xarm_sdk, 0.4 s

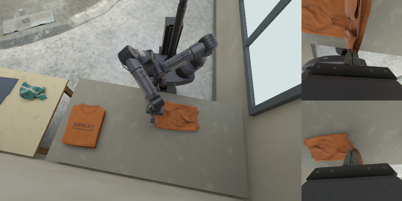R 511 -142 1094, 0 0 -100, -12 -99 0, 3. L 309 -125 1099, 0 0 -100, -10 -99 0, 3. Base. Camera 808 -202 2069, -38 3 -92, -1 100 4
right.set_servo_cartesian([510.9, -142.3, 1094.2, 179.8, 0.0, -7.0])
right.set_gripper_position(24)
left.set_servo_cartesian([308.7, -124.6, 1098.8, 179.9, -0.2, -5.9])
left.set_gripper_position(20)
base.move(0.0, 0.0, 0.0)

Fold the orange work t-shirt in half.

right.set_servo_cartesian([510.5, -145.0, 1094.1, 180.0, 0.0, -7.0])
right.set_gripper_position(0)
left.set_servo_cartesian([308.2, -127.4, 1098.7, 180.1, -0.2, -5.9])
left.set_gripper_position(0)
base.move(2.0, 14.0, 0.0)
